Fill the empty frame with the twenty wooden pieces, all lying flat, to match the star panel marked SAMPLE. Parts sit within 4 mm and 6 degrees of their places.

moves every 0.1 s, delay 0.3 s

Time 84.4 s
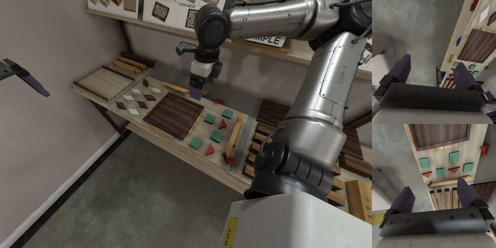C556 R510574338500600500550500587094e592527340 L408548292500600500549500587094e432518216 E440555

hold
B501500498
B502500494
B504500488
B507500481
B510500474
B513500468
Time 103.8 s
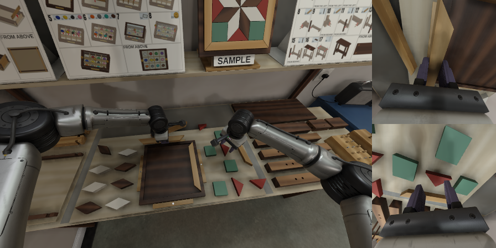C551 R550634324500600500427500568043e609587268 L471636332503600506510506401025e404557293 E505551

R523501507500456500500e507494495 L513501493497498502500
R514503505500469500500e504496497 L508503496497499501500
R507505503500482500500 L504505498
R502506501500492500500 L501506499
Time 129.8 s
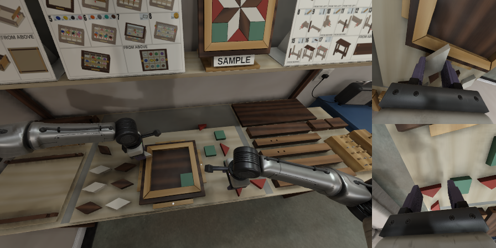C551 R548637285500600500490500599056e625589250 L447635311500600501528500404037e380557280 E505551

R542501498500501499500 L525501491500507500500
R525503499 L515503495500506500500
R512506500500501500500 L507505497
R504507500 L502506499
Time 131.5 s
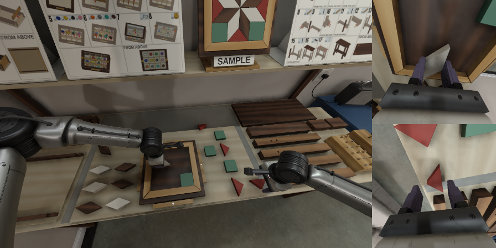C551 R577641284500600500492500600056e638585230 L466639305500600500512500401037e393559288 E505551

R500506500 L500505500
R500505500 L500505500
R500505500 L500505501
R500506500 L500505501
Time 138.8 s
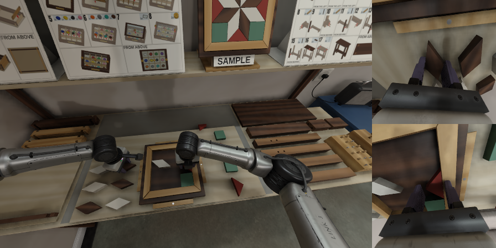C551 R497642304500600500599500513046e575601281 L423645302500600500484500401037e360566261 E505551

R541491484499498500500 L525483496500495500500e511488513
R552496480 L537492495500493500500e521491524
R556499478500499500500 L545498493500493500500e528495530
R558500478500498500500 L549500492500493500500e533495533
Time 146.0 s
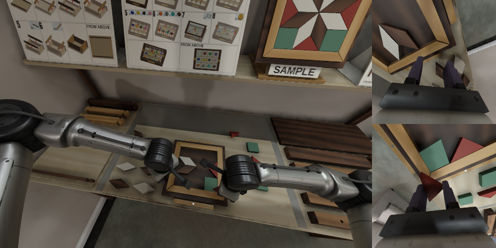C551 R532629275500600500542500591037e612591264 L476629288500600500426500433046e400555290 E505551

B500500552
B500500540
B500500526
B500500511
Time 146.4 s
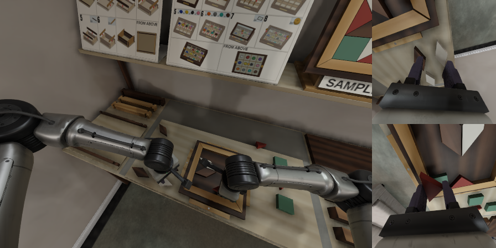C551 R531629275500600500542500591037e612591264 L476629288500600500426500433046e400555290 E505551

hold
hold
hold
hold
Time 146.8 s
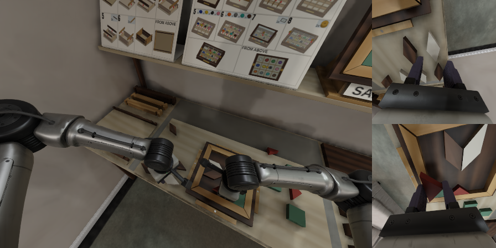C551 R532629275500600500542500591037e612591264 L477629288500600499426500433046e400555290 E505551

R500501500 L500501500500500500510
R500502500 L500503500
R500505500 L500508500
R500509500 L500513500
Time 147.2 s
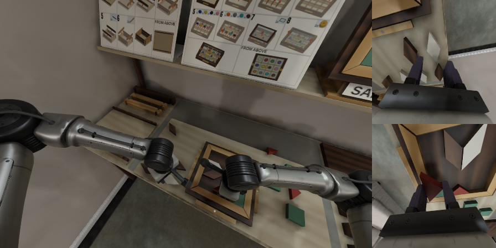C551 R532629275500600500542500591037e612591264 L477629288500600499426500433046e400555290 E505551

R500513500 L500516500
R500515500 L500516500
R500515500 L500515500
R500513500 L500513499501500500500
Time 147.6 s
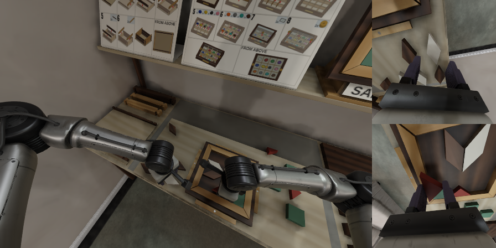C551 R532632275500600500542500591037e612593263 L477633288500600499426500433056e400557291 E505551

R500508500 L500509499
R500504500 L500504500
L500501501
hold
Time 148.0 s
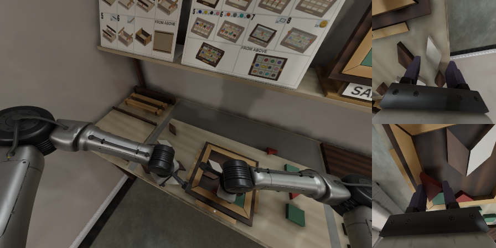C551 R531638275500600500542500591037e612596262 L477639288500600500426500433056e401562292 E505551

hold
R500501500 L500501500
R500503501 L500503500
R500504501 L500505500
R500504500 L500506500
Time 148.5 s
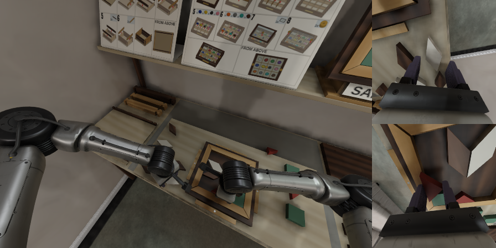C551 R531638275500600500542500591037e612597262 L477640288500600500426500433056e401562292 E505551

R500504500 L501506501
R500504500 L500506501
R501504500 L500506501
R500504499 L500506500500499500500
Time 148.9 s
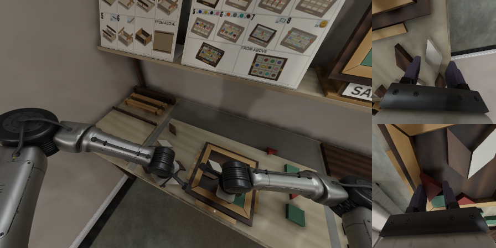C551 R531640276500600500542500591037e612597262 L477642288500600500426500433056e402564292 E505551

R500504499 L500506500
R500504500 L500506500
R500504501 L500506500
R500504500 L500506500
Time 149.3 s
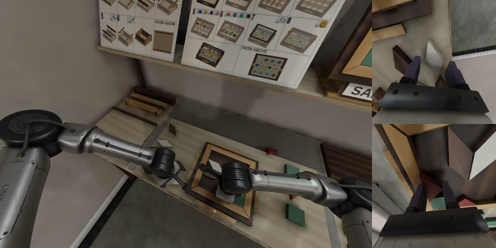C551 R532642275500600500542500591037e612598261 L477644288500600500427500432056e402565293 E505551

R500503500 L500505500
R500502500
hold
hold
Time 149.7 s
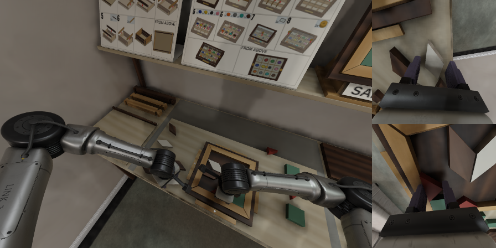C551 R532643275500600500542500591037e612599261 L477647288500600500427500432056e402567293 E505551

R500500500500500500510 L500499500500500500472
R500500500500500500509
L500500500
hold
hold
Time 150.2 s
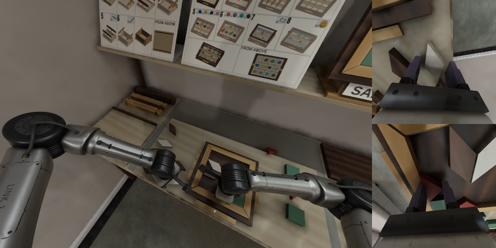C551 R532644276500600500542500591037e612599261 L477647288500600500427500432055e402567293 E505551

hold
hold
hold
R500497500 L500496500
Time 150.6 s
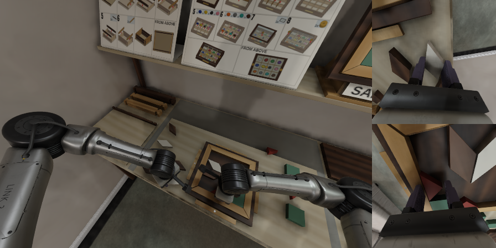C551 R532644276500600500542500591046e612599261 L477647288500600500427500432037e402567293 E505551

R502493500500500500526 L500490500e499491499
R508487501 L502479500500498500500e501483499
R517483503 L507473499500493500500
R531485505 L518475499500485500500
R545491507 L530484497499477500500
R556496508 L544491496500472500500
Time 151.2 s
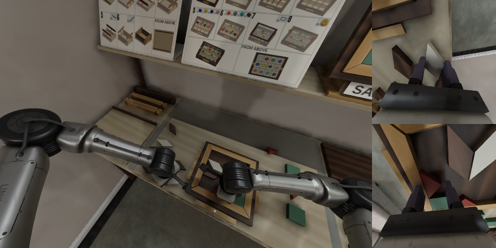C551 R534640276500600500542500591047e615596260 L477641288500600500428500430037e403561293 E505551

R561499509 L554497495500470500500
R562500509 L559500495500469500500e560503510
R562500509 L560500494500469499500
R561500509 L559500494500469499500
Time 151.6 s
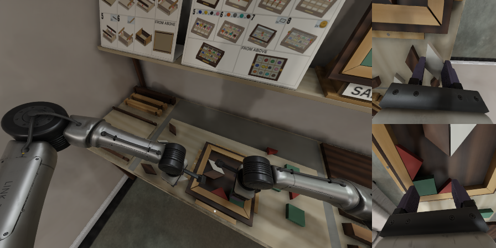C551 R553636279500600500542500591072e629590244 L491635287500600500455500411037e418561297 E505551

R558500509 L556500495500469500500
R549500508 L547500496500470500500
R539501506 L537501497501473499500e535504496
R523504504 L522504498501481499500e521503497
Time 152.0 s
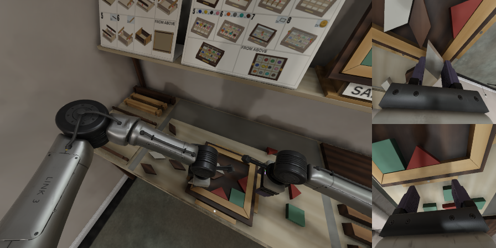C551 R578636283500600500542500591072e639584226 L516635285500600499498499400037e442563298 E505551

R511506502 L511506499500488500500e512502498
R503507501 L503507500
R501506500 L501505501
R500504500 L500504500
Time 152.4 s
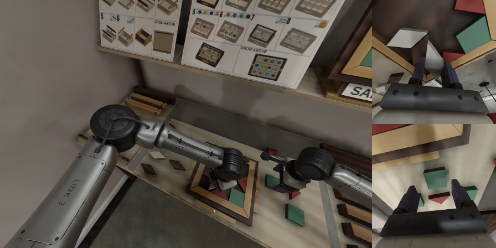C551 R592637285500600500542500591072e641582220 L529636283500600500531500405037e453565297 E505551

R500502500
R500501500
hold
hold
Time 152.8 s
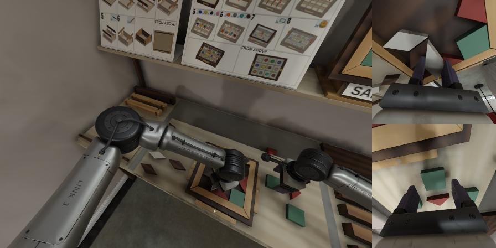C551 R593639285500600500542500591072e641583220 L530638284500600500534500406037e453566297 E505551

L500501500
R500502500 L500502500
R500505500 L500504500500499500500
R500506500 L500504500
R500506500 L500504500
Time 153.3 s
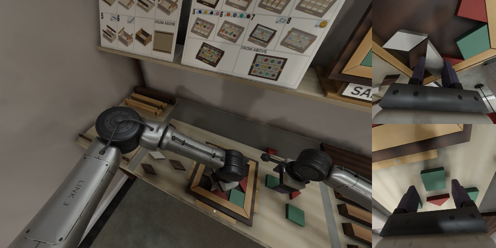C551 R593640285500600500542500591072e641583220 L530638284500600500534500406037e453566297 E505551

R499506500 L500504500
R499506500 L500504500
R500506500 L500504500
R500506500 L500504500
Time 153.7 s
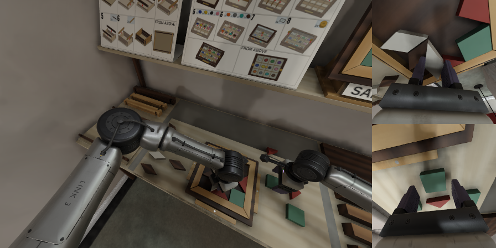C551 R593642285500600500542500591072e641584220 L530640284500600500535500406037e453568297 E505551

R500506500 L500504500
R500505500 L500504500
R500505501 L500504500
R500505501 L500504500
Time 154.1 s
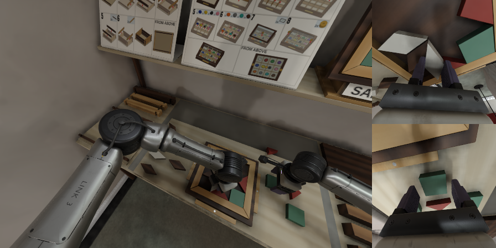C551 R593645285500600500542500591072e641585221 L530642284500600500535500406037e454569297 E505551

R500504500
hold
hold
R500500500500500500472 L500500500500500500510
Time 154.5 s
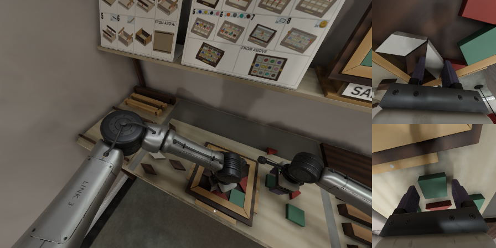C551 R593647285500600500542500591072e641585221 L530643284500600500535500406037e454570297 E505551

L500500500500500500509
hold
hold
hold
hold
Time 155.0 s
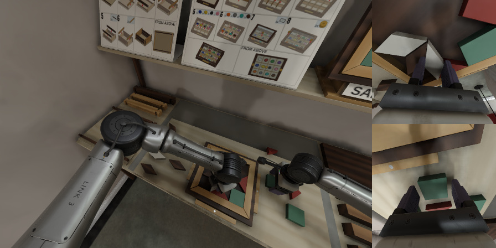C551 R593647285500600500542500591064e641585221 L530643284500600500535500406045e454570297 E505551

hold
hold
R500495500 L500498501
R500490500 L498494501500501500510
R498479501e501491501 L492487504500504500500
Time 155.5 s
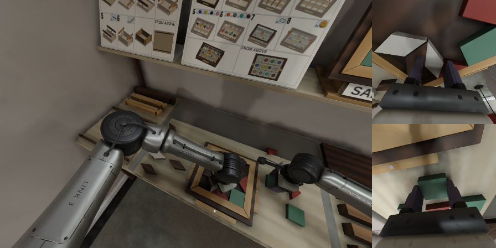C551 R593647285500600500542500591053e641585221 L530643283500600500535500406046e454570297 E505551

R495472503e501489503 L484483507500507500500
R487475507 L471485514500511500500
R477484512 L459491520500514500500e457489504
R465492517 L449496525500514500500e450490502
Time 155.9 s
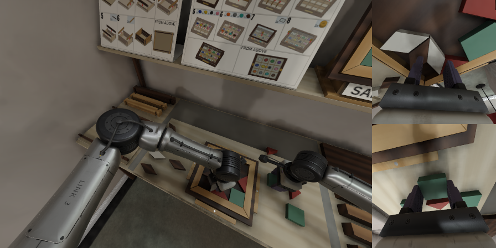C551 R592639286500600500542500591053e641582221 L527639285500600500530500405046e450567297 E505551

R459497521 L444499527500514500500
R457500522 L443500527500515500500
R457500521 L445500526500515501500
R463500518 L454501522500514501500
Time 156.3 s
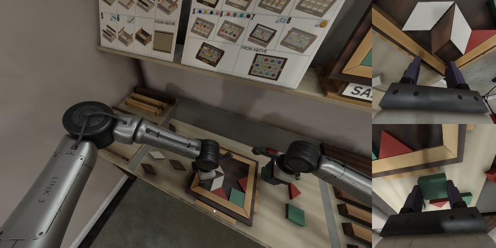C551 R579635292500600500542500591053e636584233 L507636294501600500510500401056e430563298 E505551

R471501514 L465502517500512500500e469498493
R483504509 L479504510500509500500
R492506504 L489505505500505500500
R498507501 L496507501
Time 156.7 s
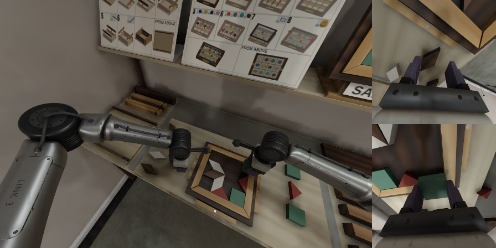C551 R564635299500600500542500591053e627588248 L488637304500600500490500400056e411563295 E505551

R500506500 L500506500
R500504500 L501504500
R500502500 L500502501
hold
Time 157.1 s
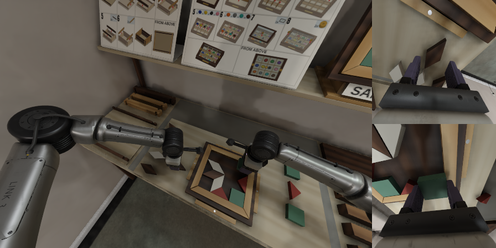C551 R562638301500600500542500591053e625590250 L485639305500600500486500401056e409564295 E505551

hold
hold
R501501500 L501501500500501500500
R501502500500501501500 L501504500
R501504500 L500506500
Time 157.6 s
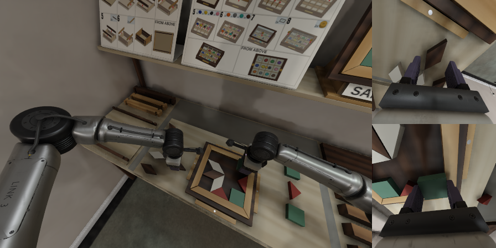C551 R562638300500600500542500591053e625590250 L485640305500600500486500401056e409564295 E505551

R500504500 L500506500
R500504500 L500506500
R500504500 L500506500
R500504500 L500506500
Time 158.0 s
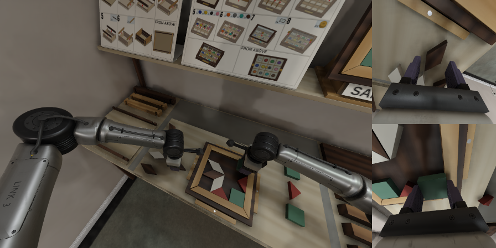C551 R562640301499600500543500590053e626590249 L485642305500600500485500401056e409566295 E505551

R500504500 L500505500
R499504500 L500505500
R500504500 L500506500
R500504500 L500506500
